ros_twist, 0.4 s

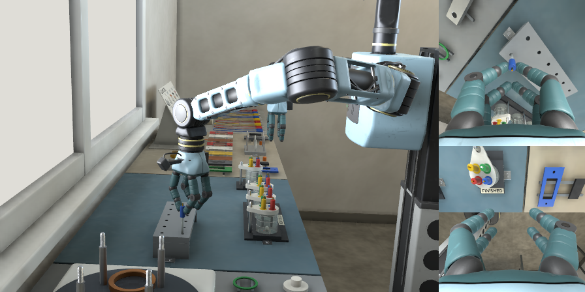R 320 -356 972, 0 0 -100, 9 -100 0, 55, tips 18 -35 131, 19 35 131, -19 36 131, -19 -35 131. L 510 279 918, 1 0 -100, 76 -65 0, 8, tips 19 12 130, 19 -12 131, -19 -7 128, -19 7 128. Base. Camera 325 1374 1313, 11 -97 -22, -99 -12 3

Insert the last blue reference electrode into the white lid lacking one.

right_twist: {linear: {x: 0.000, y: 0.000, z: 0.000}, angular: {x: 0.00, y: 0.00, z: 0.00}}
right_gripper: {position: 0.055}
right_thumb: {thumb_x: 0.000, thumb_y: 0.000, thumb_z: 0.000}
right_index: {index_x: 0.000, index_y: 0.000, index_z: 0.000}
right_middle: {middle_x: 0.000, middle_y: 0.000, middle_z: 0.000}
right_ring: {ring_x: 0.000, ring_y: 0.000, ring_z: 0.000}
left_twist: {linear: {x: -0.148, y: -0.126, z: 0.146}, angular: {x: 0.00, y: 0.00, z: 0.00}}
left_gripper: {position: 0.000}
left_thumb: {thumb_x: 0.000, thumb_y: 0.000, thumb_z: 0.000}
left_index: {index_x: 0.000, index_y: 0.000, index_z: 0.000}
left_middle: {middle_x: 0.000, middle_y: 0.000, middle_z: 0.000}
left_ring: {ring_x: 0.000, ring_y: 0.000, ring_z: 0.000}
cmd_vel: {linear: {x: 0.000, y: 0.000}, angular: {z: 0.000}}
